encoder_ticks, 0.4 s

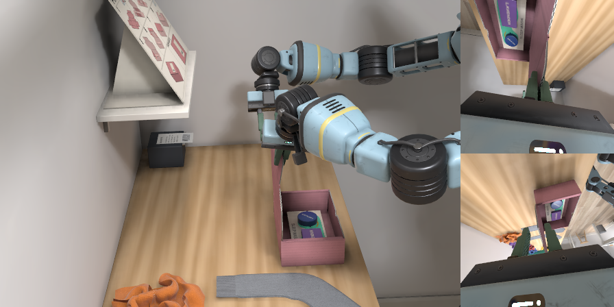R joints 70 38 -42 60 90 -93 -77, 568 -297 988, -1 58 -82, -100 -1 0, 30. L joints 88 10 -75 71 82 -68 -35, 560 -63 1033, 15 -50 -86, 99 1 16, 2. Torso joints 503. Base. Camera 656 1286 1716, 1 -90 -44, -100 1 -5
2846,2478,1569,2731,3072,987,1166,30,3047,2166,1200,2857,2982,1277,1646,2,503,0,0,2048

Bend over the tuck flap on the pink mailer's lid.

2848,2477,1569,2730,3072,987,1166,30,3007,2259,1108,3133,2575,1425,1863,0,503,0,0,2048
